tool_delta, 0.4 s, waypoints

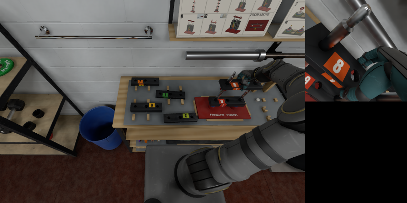R 444 538 447, 8 100 -5, 7 4 100, 45, tips 12 10 104, 18 64 105, 3 72 106. Base. Head 0 57. Camera 787, 0 84 54, 100 0 0

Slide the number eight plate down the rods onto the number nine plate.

R509503596499501500485t502541486i499478494m500481496 B500500500 E499500
